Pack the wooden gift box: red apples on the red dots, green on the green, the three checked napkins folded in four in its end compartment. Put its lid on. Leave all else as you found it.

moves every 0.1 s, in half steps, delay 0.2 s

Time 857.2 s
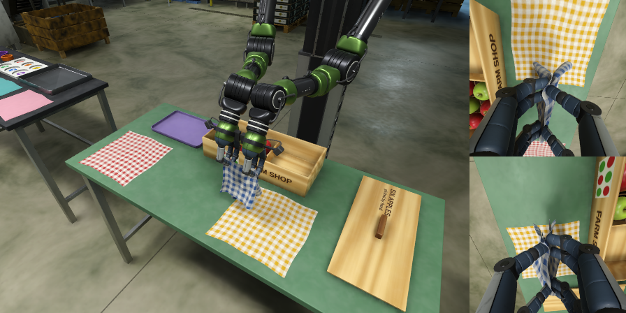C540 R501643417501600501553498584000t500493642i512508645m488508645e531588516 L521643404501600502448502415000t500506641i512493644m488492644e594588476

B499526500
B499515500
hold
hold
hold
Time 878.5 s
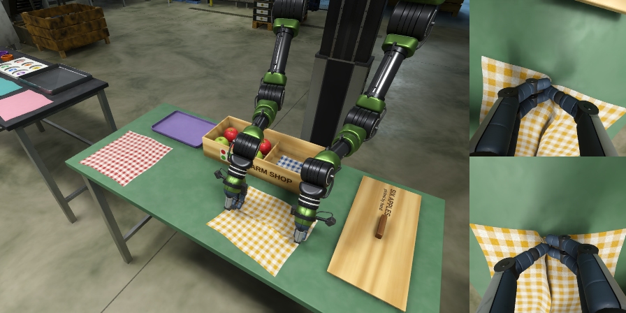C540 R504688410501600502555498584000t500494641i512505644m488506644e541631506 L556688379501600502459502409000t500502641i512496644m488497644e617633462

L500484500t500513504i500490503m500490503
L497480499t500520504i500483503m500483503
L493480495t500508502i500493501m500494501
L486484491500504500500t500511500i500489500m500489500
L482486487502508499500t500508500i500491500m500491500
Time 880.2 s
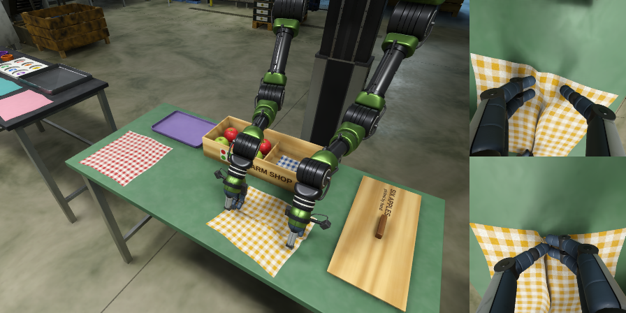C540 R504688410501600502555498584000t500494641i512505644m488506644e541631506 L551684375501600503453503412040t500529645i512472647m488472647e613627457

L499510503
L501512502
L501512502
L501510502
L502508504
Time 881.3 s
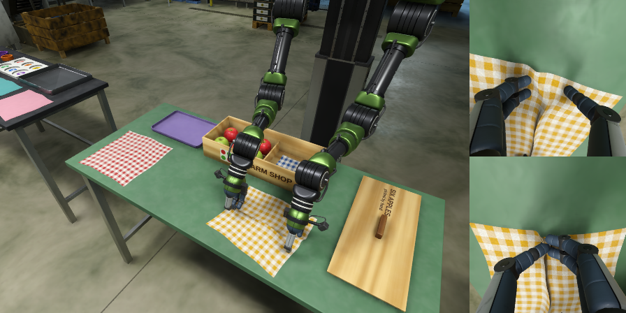C540 R504688410501600501555498584000t500494641i512505644m488506644e541631506 L550687375500600501453501412051t500534645i512466647m488466647e613627457

Lt500497500i500503500m500503500
Lt500490498i500508498m500508498
Lt500481495i500515497m500515497
Lt500476492i500519495m500519495
Lt500480493i500517496m500517496
L501502502502500499500t500488497i500512498m500512498
Lt500497502i500505501m500505501
Lt500503504i500500502m500501502
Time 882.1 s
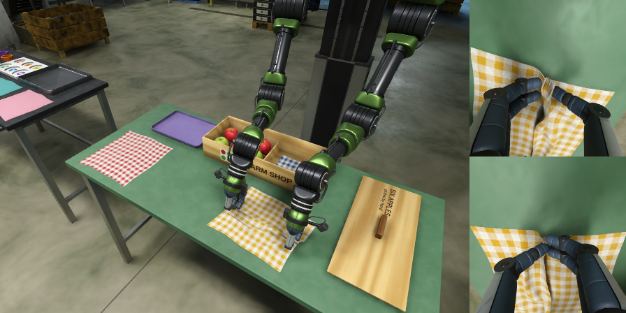C540 R504688410501600502555498584000t500494641i512505644m488506644e541631506 L550688375501600502453502412008t500510638i512485642m488485642e613627457

Lt500506504i500497502m500497502
Lt500509505i500494503m500494503
L501500502502500499500t500511505i500492504m500492504
L502502504t500511504i500493503m500493503
Lt500510503i500494502m500494502
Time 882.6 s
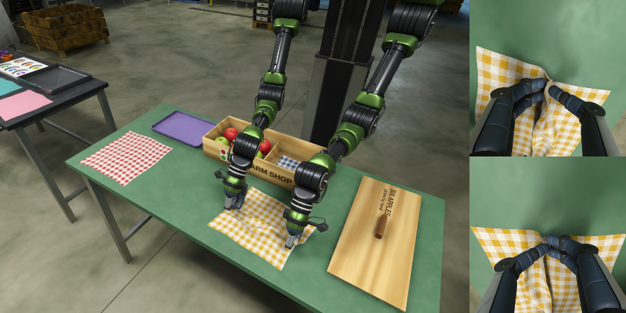C540 R504688410501600502555498584000t500494641i512505644m488506644e541631506 L550688375501600502453503412006t500510642i512488644m488488644e613627457

Lt500509502i500495501m500495501
Lt500508503i500496501
Lt500507503
Lt500507503
Li500501500m500501500
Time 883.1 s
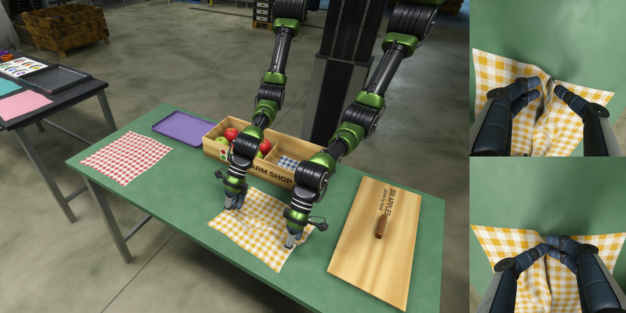C540 R504688410501600501555498584000t500494641i512505644m488506644e541631506 L550687375501600503453503412021t500519644i512480647m488480647e613626456

Lt500501501i500505499m500504499
Lt500493498i500508498m500507498
Lt500497500i500504500m500504500
L504510503504500498500t500497499i500502499m500502499
Lt500491497i500507498m500507498
Lt500482492i500515494m500514494
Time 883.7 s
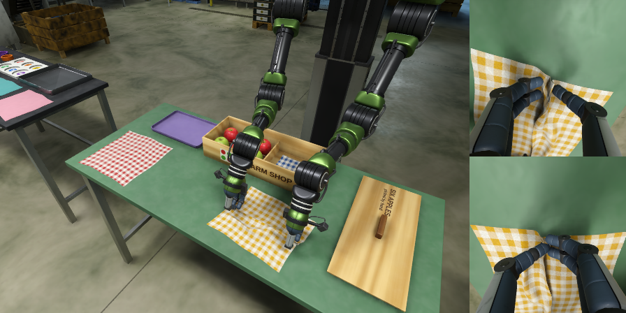C540 R504688410501600502555498584000t500494641i512505644m488506644e541631506 L550687375501600502453503412014t500515644i512484646m488484646e613627456

Lt500481491i500516494m500516494
Lt500486493i500512495m500512495
Li500511496m500511496
Lm500511496
hold
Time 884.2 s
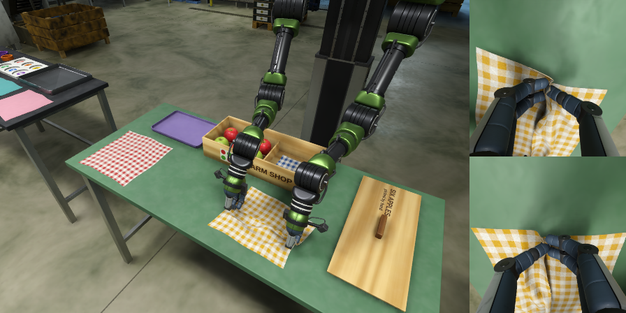C540 R504688410501600502555498584000t500494641i512505644m488506644e541631506 L550688375502600504453504412000t500506641i512493643m488492643e612626456

Lm500511496
Li500511496
R501498502 L501498502t500487493m500512495
R501492502 L501494502
R501480502 L501482502t500486493i500511495
R501466502 L501470502
R501456502 L501458502i500511495
R500450500 L501452502
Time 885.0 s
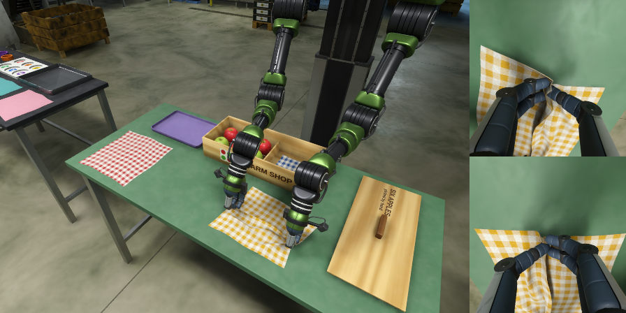C540 R504687410501600502555498584000t500495641i512505644m488506644e541631506 L550687375502600504453504412000t500505641i512494644m488493644e612626456

R498448496 L500450500m500512495
R494446492 L499448498
R491444487500498500500 L497446495
R489442483 L495442491i500512495
R491442482 L494440489498500501500
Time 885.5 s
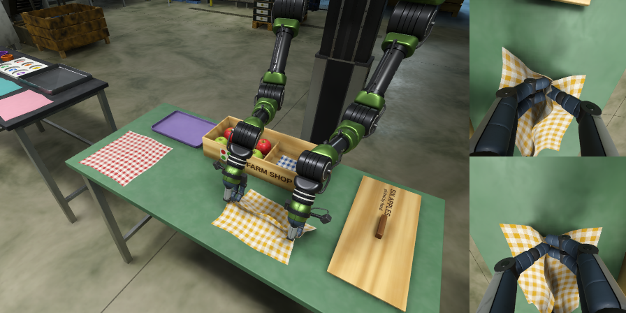C540 R503675409501600502555498584000t500495641i512505644m488506644e540630505 L550677375502600504453504412000t500505641i512494644m488493644e612626456

R488440481500498500500 L495442491t500486493
R488442481 L495442491
R488440481500498500500 L494440489m500513494
R490442481499498498500 L494442489498500501500
R491444482 L495446491
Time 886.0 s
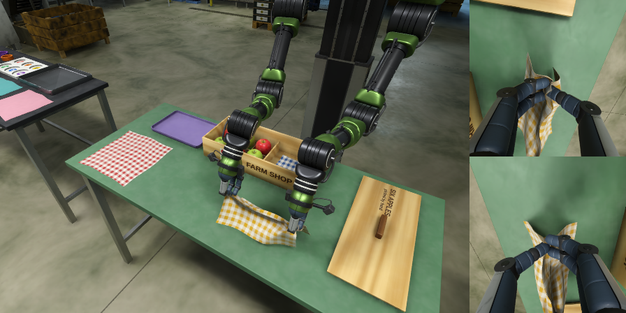C540 R501663404501600502553498585000t500495641i512505644m488506644e538624500 L549664372501600503453503412000t500505641i512494644m488492644e610623453

R492452484500498500500 L496454493
R494466492 L498466496i500513494
R495478496 L499478498
hold
R500494500
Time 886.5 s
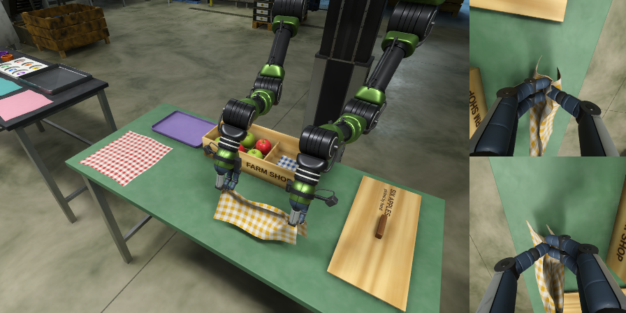C540 R499653401501600502552498585000t500495641i512505644m488506644e535618494 L547654370501600502453502412000t500505641i512494644m488492644e608619450

hold
hold
hold
hold
hold
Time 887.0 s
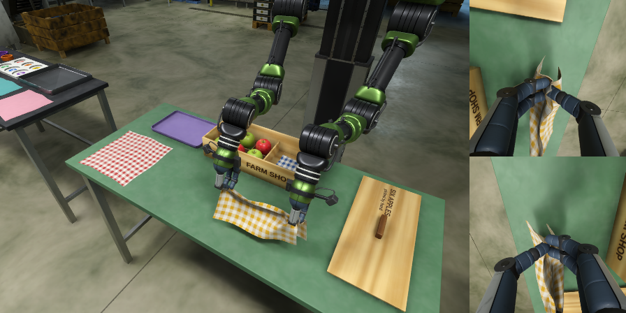C540 R498652400501600502552498585000t500495641i512505644m488506644e535617494 L547653370501600502453503412000t500505641i512494644m488492644e608618450

hold
hold
hold
hold
hold
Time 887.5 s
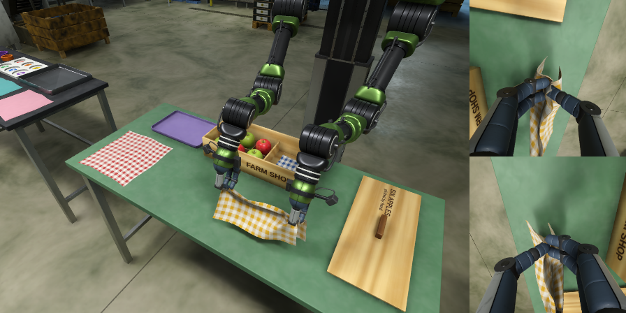C540 R498652400501600502552498585000t500495641i512505644m488506644e535617494 L547654370501600502453503412000t500505641i512494644m488492644e608618450

hold
hold
hold
hold
hold
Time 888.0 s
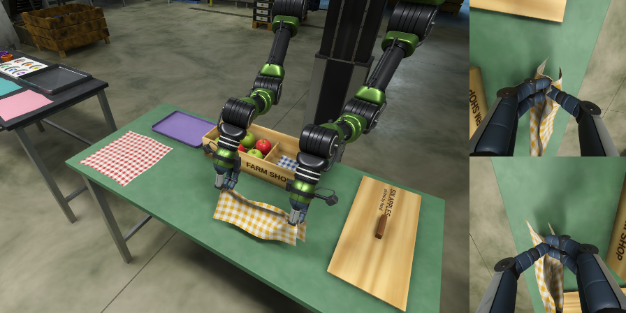C540 R498652400501600502552498585000t500495641i512505644m488506644e535617494 L547654370501600502453503412000t500505641i512494644m488492644e608618450

hold
R500498504 L502498504
R498498510 L500498509
R496500518 L498500517
R494506532 L496504531
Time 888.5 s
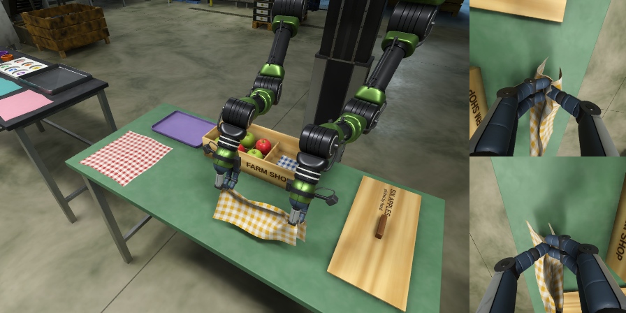C540 R498652400501600502552498585000t500495641i512505644m488506644e535617494 L547654370501600502453502412000t500505641i512494644m488492644e608618450

R494514544500502500500 L496510543
R499524550500504500500 L499520550
R506532549 L507530551
R514538547500504500500 L515536546
R517542545 L521538543
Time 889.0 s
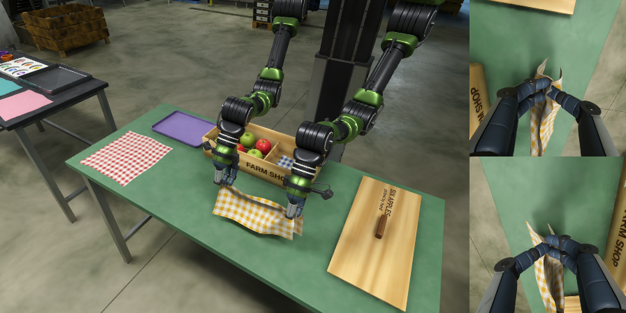C540 R497655408501600501554498584000t500495641i512505644m488506644e535623499 L547656378501600502452502412000t500505641i512494644m488492644e609623454

R520540542 L522538541
R521540539 L522538541
R520538537 L521536539
R521536536 L521534536
R521536536 L521534536
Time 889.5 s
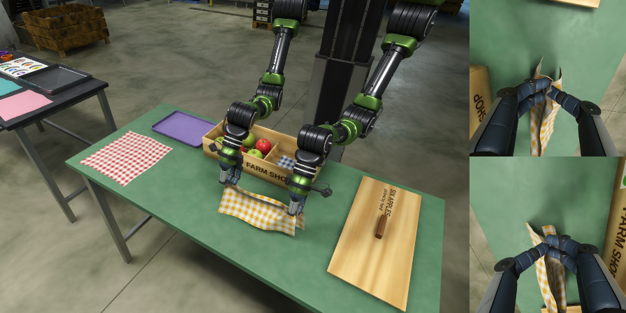C540 R501664417501600501555498584000t500495641i512505644m488506644e539632508 L551665387501600502453502412000t500505641i512494644m488492644e614631462

R521534536 L523534535
R521534536 L523534535
R521536536 L521534536
R521536536 L521534536
R521536536 L520534534
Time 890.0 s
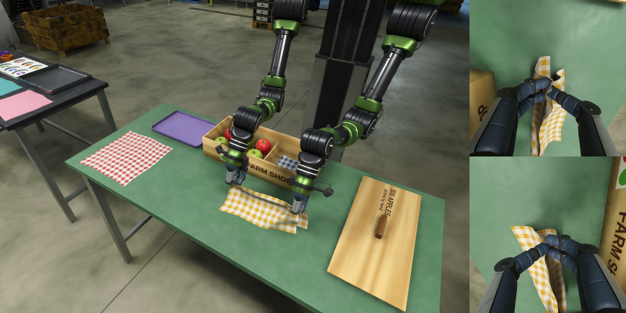C540 R505672424501600501555498584000t500495641i512505644m488506644e543638516 L555673394501600502453502412000t500505641i512494644m488492644e619638469

R521534536 L520534534
R523536535 L521534536
R523534535 L521534536
R520534534 L520532534
R517526527 L517526527
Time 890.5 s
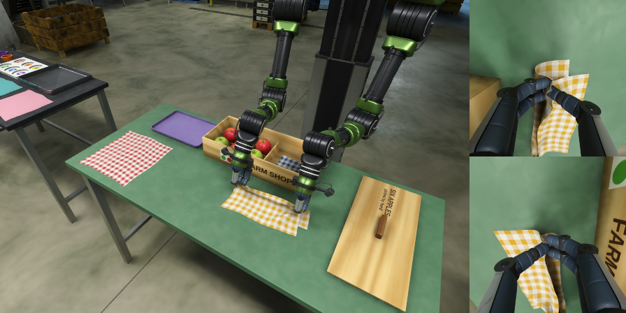C540 R510680432501600501555498584000t500495641i512505644m488506644e546643525 L560680402501600502453502412000t500505641i512494644m488492644e625643477

R511520521 L513518520
hold
R504504507
hold
Rm500487494
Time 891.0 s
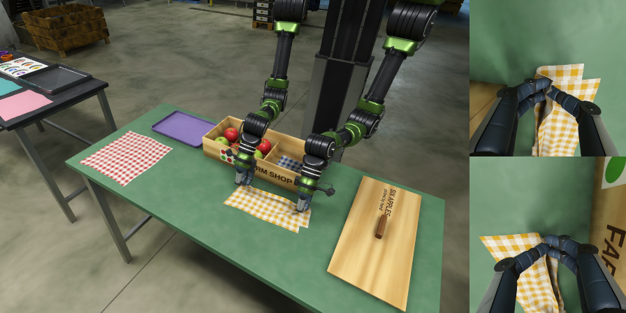C540 R513685437501600501555498584000t500495641i512505644m488506644e549646531 L563685406501600502453502412000t500505641i512494644m488493644e629646482

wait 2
R500492500 L500492500
R498482496 L499482498
R496462493 L497464495
R494446489 L494448489
R492430489 L493430486
R490418485 L492420484
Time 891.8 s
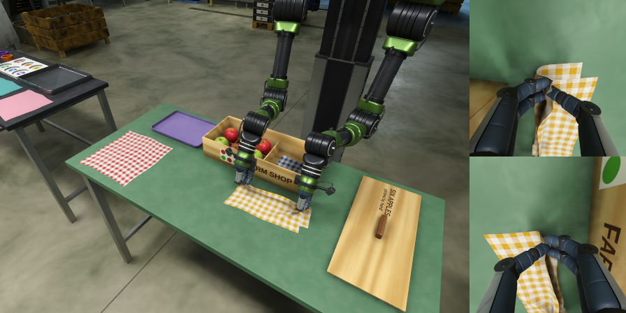C540 R513683436501600501555498584000t500495641i512505644m488506644e548646530 L562683406501600502453503412000t500505641i512494644m488493644e629646481

R489412483 L491414482
R490412481 L487414480
R488414477 L484418474
R482420471 L480424467
R476430459 L475434457
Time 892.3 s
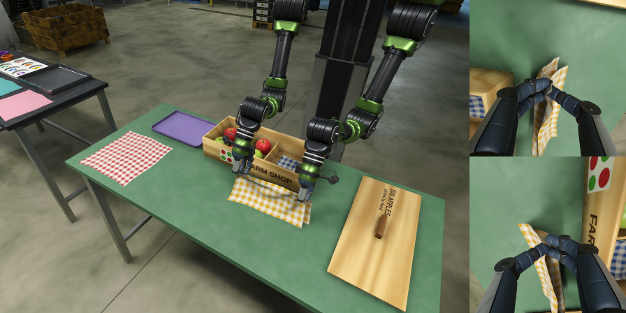C540 R510666432501600501555498584000t500495641i512505644m488506644e545642522 L560666402501600502453502412000t500505641i512494644m488493644e623642475

R467444447 L467448447
R463460438 L463464438
R458476434 L460478433498500501500
R457488432 L459490431
R459494431 L459496431
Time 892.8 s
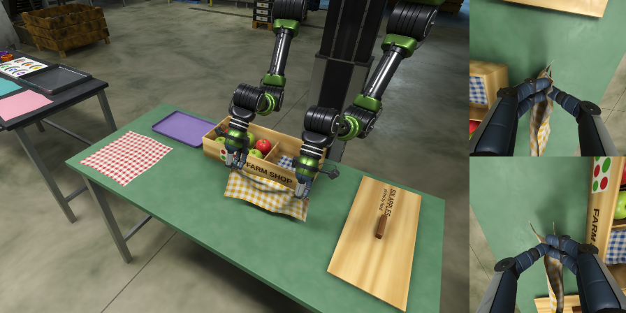C540 R504652423501600502555498584000t500495641i512505644m488506644e540633510 L554653392501600502453503412000t500505641i512494644m488493644e615633464

R459498431 L459498431
R458500429 L459500431
R458500429 L457500432
R459500431 L458500434
R461500435 L462500436
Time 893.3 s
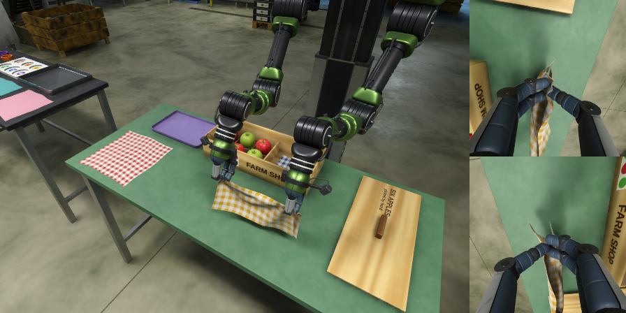C540 R495651407501600502555497584000t500495641i512505644m488506644e534620498 L544652376501600502453503412000t500505641i512494644m488493644e607620453

R466498444 L467498443
R474498459 L476498459
R484496474 L486498473
R492498489 L494498489
hold
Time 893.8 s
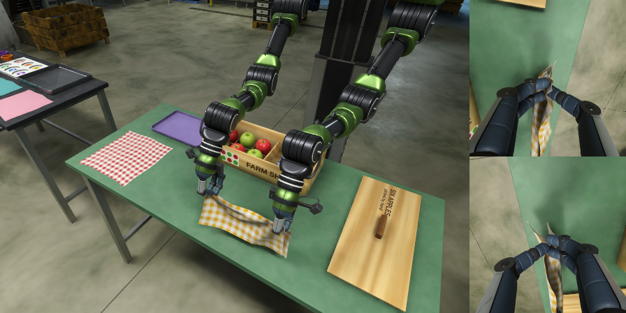C540 R486651392501600502555498584000t500495641i512505644m488506644e528602487 L536653362501600502453503412000t500505641i512494644m488493644e600601443

hold
hold
hold
hold
hold
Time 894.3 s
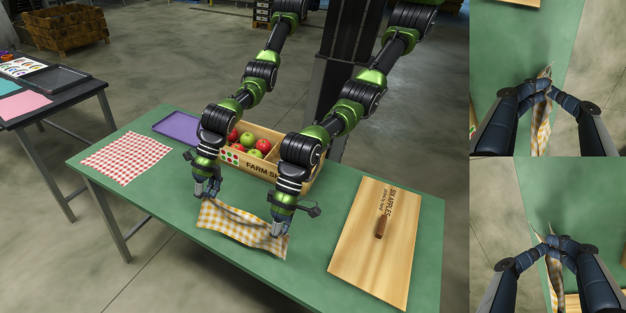C540 R485651391501600502555498584000t500495641i512505644m488506644e527599485 L535653360501600502453502412000t500505641i512494644m488493644e599598441

R505496504 L505496504
R506496506
hold
hold
hold
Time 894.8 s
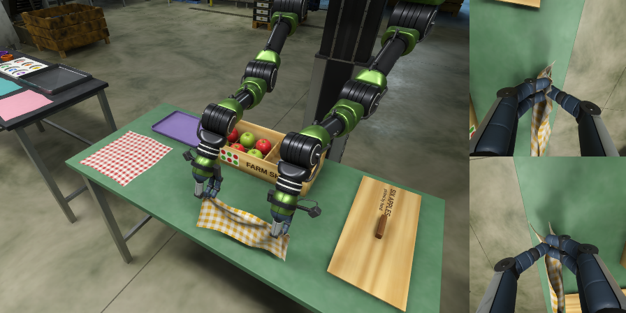C540 R485651391501600501555498584000t500495641i512505644m488506644e527599485 L535653360501600502453502412000t500505641i512494644m488493644e599598442

hold
hold
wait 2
R505502509 L505502509
R508508516 L508508516
R514518527 L517518527
